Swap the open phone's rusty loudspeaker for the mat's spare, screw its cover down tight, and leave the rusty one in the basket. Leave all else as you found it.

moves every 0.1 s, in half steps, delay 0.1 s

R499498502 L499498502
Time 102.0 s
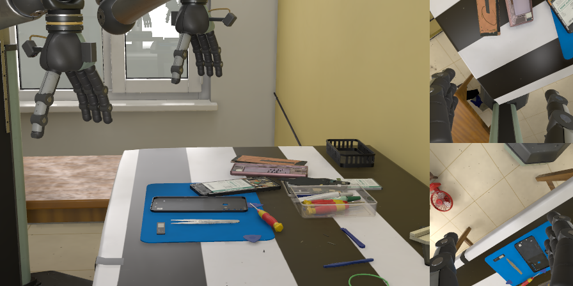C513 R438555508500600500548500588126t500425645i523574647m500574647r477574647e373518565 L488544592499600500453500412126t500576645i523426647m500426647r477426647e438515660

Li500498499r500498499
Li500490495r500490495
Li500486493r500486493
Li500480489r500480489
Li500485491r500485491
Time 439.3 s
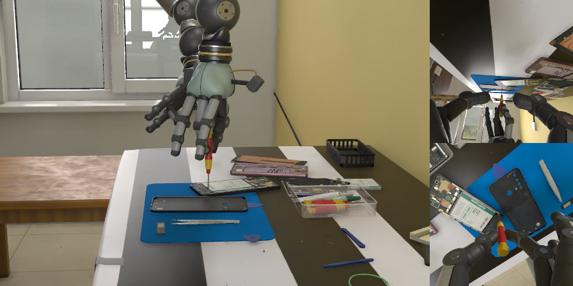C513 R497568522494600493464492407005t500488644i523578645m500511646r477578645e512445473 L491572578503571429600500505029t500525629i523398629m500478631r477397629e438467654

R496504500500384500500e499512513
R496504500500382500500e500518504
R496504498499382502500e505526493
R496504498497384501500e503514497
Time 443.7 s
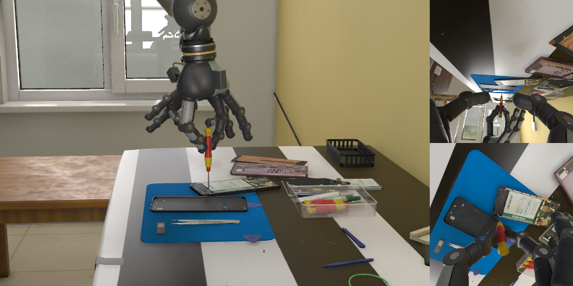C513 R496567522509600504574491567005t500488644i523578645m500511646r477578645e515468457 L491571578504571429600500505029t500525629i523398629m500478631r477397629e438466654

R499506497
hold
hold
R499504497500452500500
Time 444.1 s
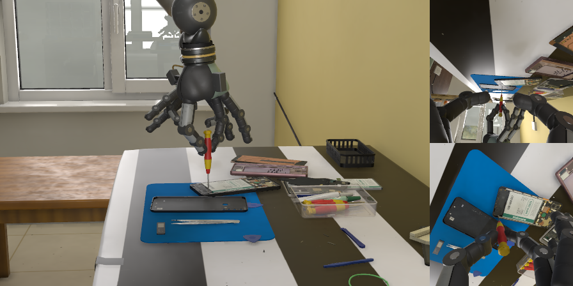C513 R496568522509600504574491567005t500488644i523578645m500511646r477578645e515469457 L491571578504571429600500505029t500525629i523398629m500478631r477397629e438466654

R500504496500404500500
R501504494499386502500e503476484
R500504496497384501500
R502504496500382500500
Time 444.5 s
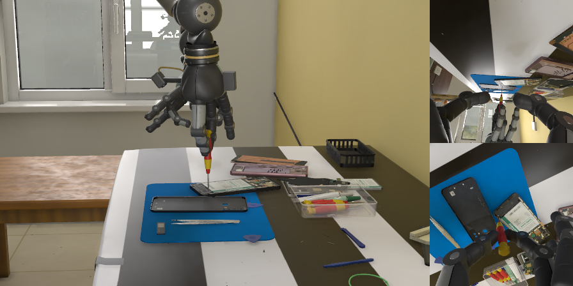C513 R496568522504600508517491598005t500488644i523578645m500511646r477578645e516465454 L491571578504571429600500505029t500525629i523398629m500478631r477397629e438466654

R502504496500384500500e501470503
R503504497500384500500
R503504499499384502500
R501504498499382502500e497468532
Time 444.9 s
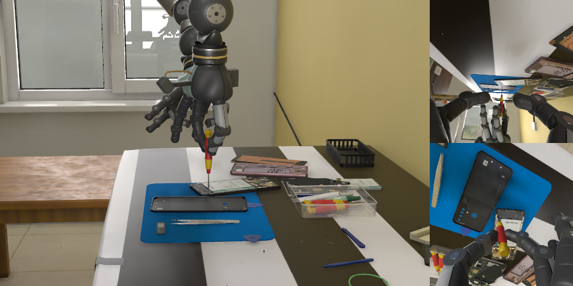C513 R497568522496600508428491569005t500488644i523578645m500511646r477578645e516457455 L491572578504571429600500505029t500525629i523398629m500478631r477397629e438466654

R500504500500384500500
R500504500500384500500
R500504500498386499500
R500504500498384499500e488466554
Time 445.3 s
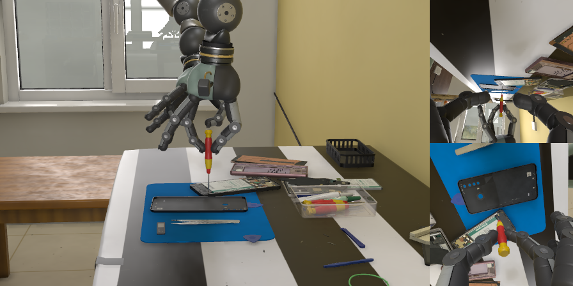C513 R497568523491600503400491501005t500488644i523578645m500511646r477578645e515451461 L491572578503571429600500505029t500525629i523398629m500478631r477397629e439465654

R498504499499382502500
R496502498499384502500e487482546
R498504499500384500500e492500534
R498504499500382500500e497514523
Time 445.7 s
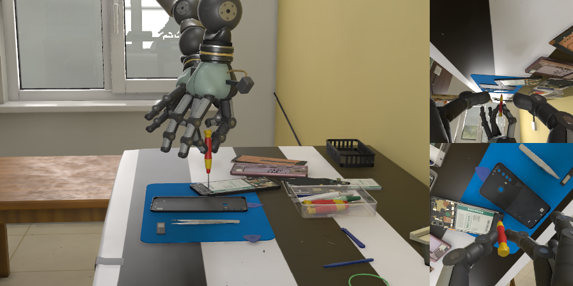C513 R497568523492600495434491425005t500488644i523578645m500511646r477578645e513445471 L491571579504571429600500505029t500525629i523398629m500478631r477397629e438466654

R496504498500382500500e497518518
R496504500500382500500e497514518
R494504499498384499500e499516513
R494504499498384499500e503520503
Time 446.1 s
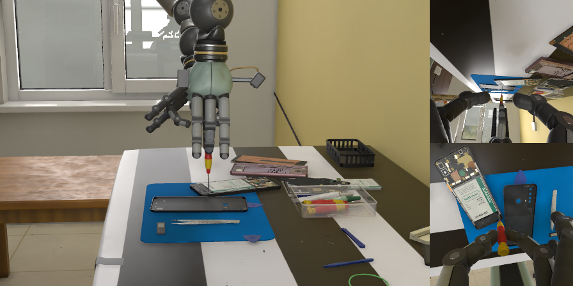C513 R497568523499600491515491402005t500488644i523578645m500511646r477578645e512447475 L491571578504571429600500505029t500525629i523398629m500478631r477397629e438466654

R494504498499384502500e505526493
R497504497499382502500e502514494 Le500504500
R495504496500384500500e503510488
R495504496500384500500 Le496506500
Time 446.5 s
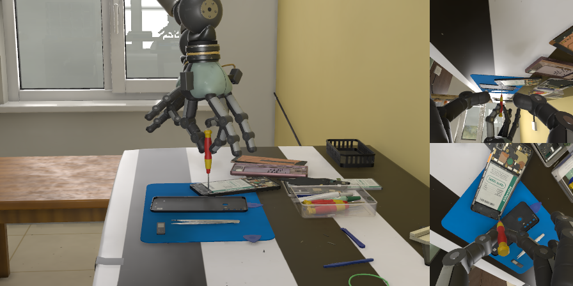C513 R496568523506600493585491447005t500488644i523578645m500511646r477578645e512450475 L491572578503571429600500505029t500525629i523398629m500478631r477397629e439466654

R498502495500390500500e501486494
R498498495500430500500
R498494495500484500500
R498492499500544500500
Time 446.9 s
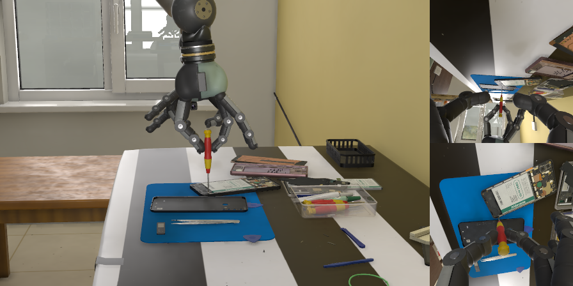C513 R496568523509600498599491506005t500488644i523578645m500511646r477578645e513447473 L491572578503571429600500505029t500525629i523398629m500478631r477397629e438467654

R499490502500592500500
R499494502500612500500
R500498500501614498500
R499500497501616498500e504530491
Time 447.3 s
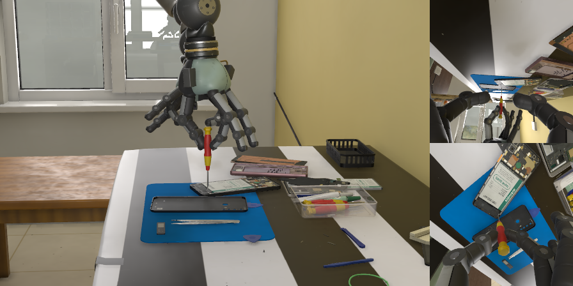C513 R496566523506600493582491444005t500488644i523578645m500511646r477578645e513451472 L491571579504571429600500505029t500525629i523398629m500478631r477397629e438467654

R501498498501614498500e504518491
R500498500503614499500
R500498500503616499500
R502498496500614500500
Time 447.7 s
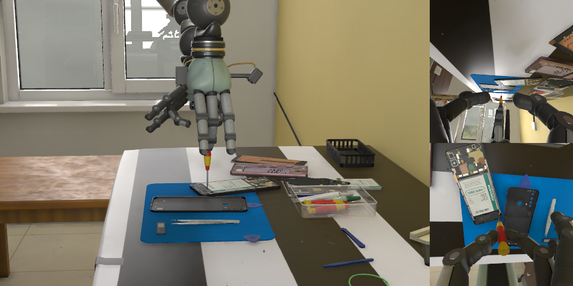C513 R497566523498600491510492401005t500488644i523578645m500511646r477578645e514457469 L491572578504571429600500505029t500525629i523398629m500478631r477397629e438466654

R500500496500614500500e504516476
R500500496501616498500e504508476
R500498496501616498500 Le504498500
R499498497501614498500
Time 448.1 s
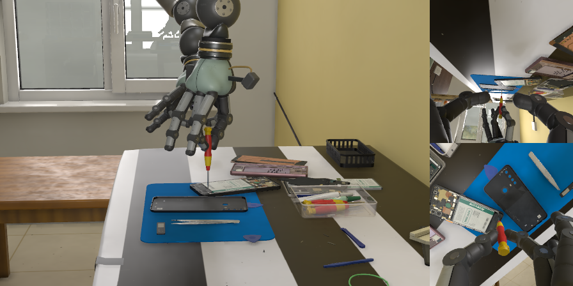C513 R497566523492600495432491428005t500488644i523578645m500511646r477578645e515461462 L491572578503571429600500505029t500525629i523398629m500478631r477397629e437467654

R497498497500616500500
R497500497502614501500e499526461
R497498497503616499500e500504474
R497498497501616498500
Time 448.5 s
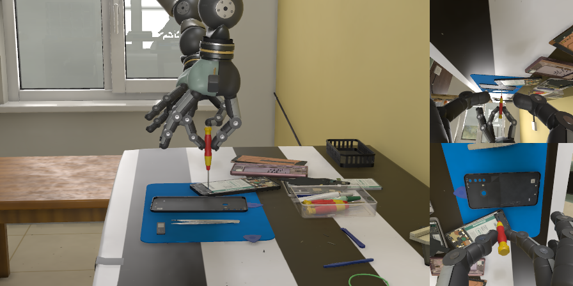C513 R497566522491600504401491505005t500488644i523578645m500511646r477578645e515468454 L491571578503571429600500505029t500525629i523398629m500478631r477397629e438466654

R497498497501616498500e498520475
R495500496500614500500
R497498497500614500500
R494500498500614500500e496524494
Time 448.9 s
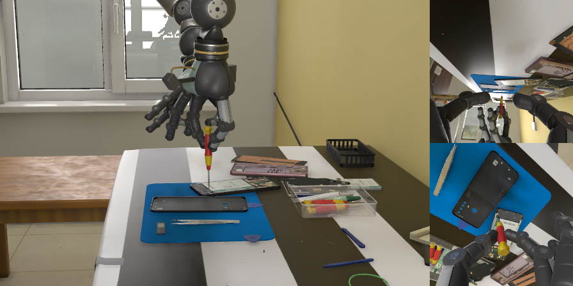C513 R497566522497600508440491579005t500488644i523578645m500511646r477578645e515471449 L491571578503571429600500505029t500525629i523398629m500478631r477397629e438466654

R496500498501610498500e502492510
R497498501501610498500
R496496500501610498500e502488525
R496498500503610499500e503482529
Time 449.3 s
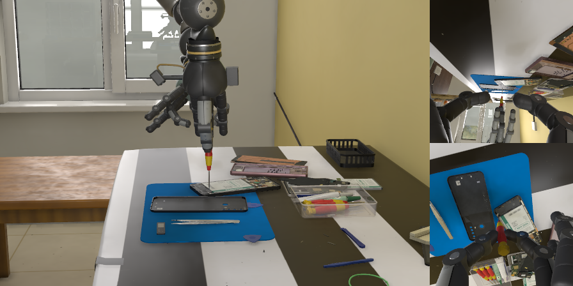C513 R496566522504600508519491598005t500488644i523578645m500511646r477578645e515473450 L491572578503571429600500505029t500525629i523398629m500478631r477397629e438466654

R498498499501608498500e503476534
R498498499500578500500e502484527
R498498499500534500500
hold
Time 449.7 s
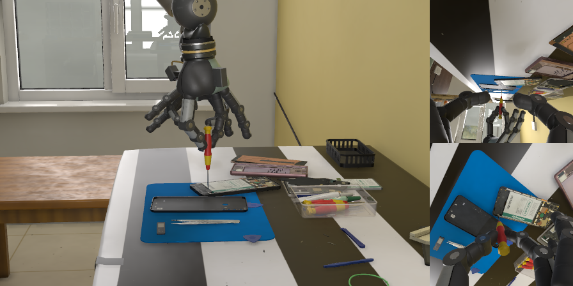C513 R496566523509600504574491567005t500488644i523578645m500511646r477578645e515469456 L491572579503571429600500505029t500525629i523398629m500478631r477397629e438466654

hold
R499504497e501492503
R501510498e501488509
R500510500e502488505
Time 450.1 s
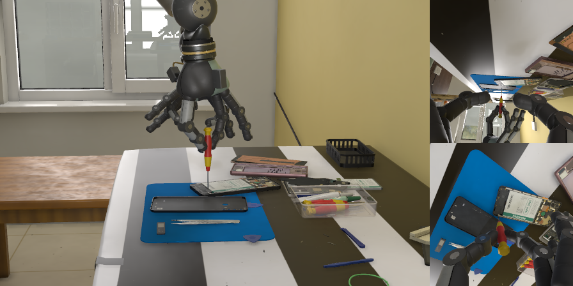C513 R496567522509600504574491566005t500488644i523578645m500511646r477578645e515468457 L491571578504571429600500505029t500525629i523398629m500478631r477397629e438466654

R498508499e501490507
hold
hold
hold
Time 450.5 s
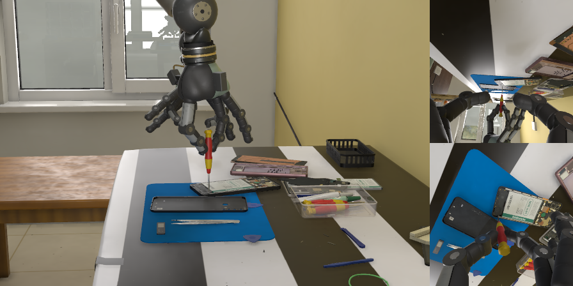C513 R496568523509600504574491567005t500488644i523578645m500511646r477578645e515466459 L491571578504571429600500505029t500525629i523398629m500478631r477397629e438466654

hold
R497498497
R497492497
R499492497
hold
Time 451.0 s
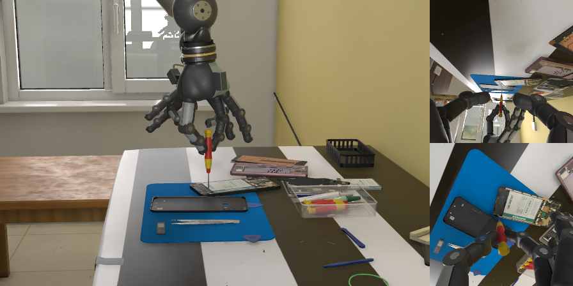C513 R496567522509600504574491567005t500488644i523578645m500511646r477578645e515465458 L491572578503571429600500505029t500525629i523398629m500478631r477397629e438466654

R499498497500502500500
hold
hold
R496500498
